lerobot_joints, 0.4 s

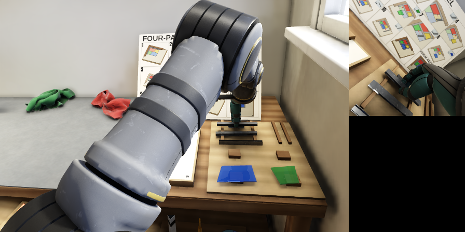R joints 37 51 24 72 -8 25 -20, 635 -180 897, 1 -1 -100, 100 -2 1, 6, tips 13 30 104, 20 49 105, 5 49 105. Torso joints 540. Base. Camera -72 -122 1269, 88 16 -44, 14 -99 -7
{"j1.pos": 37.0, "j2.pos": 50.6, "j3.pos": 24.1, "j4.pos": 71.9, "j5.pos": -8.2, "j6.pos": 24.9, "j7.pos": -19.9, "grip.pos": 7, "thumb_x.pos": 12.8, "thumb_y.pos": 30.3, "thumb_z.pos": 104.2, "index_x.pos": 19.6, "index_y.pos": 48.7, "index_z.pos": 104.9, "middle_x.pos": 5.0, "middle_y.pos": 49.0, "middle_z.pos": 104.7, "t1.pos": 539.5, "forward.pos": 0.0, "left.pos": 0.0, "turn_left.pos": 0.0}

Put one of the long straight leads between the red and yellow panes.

{"j1.pos": 12.2, "j2.pos": 26.9, "j3.pos": 0.8, "j4.pos": 105.5, "j5.pos": -6.1, "j6.pos": -6.2, "j7.pos": -8.7, "grip.pos": 0, "thumb_x.pos": 13.9, "thumb_y.pos": 39.3, "thumb_z.pos": 101.2, "index_x.pos": 18.7, "index_y.pos": 43.1, "index_z.pos": 102.9, "middle_x.pos": 5.5, "middle_y.pos": 44.5, "middle_z.pos": 102.9, "t1.pos": 539.5, "forward.pos": -0.1, "left.pos": -0.1, "turn_left.pos": 0.0}
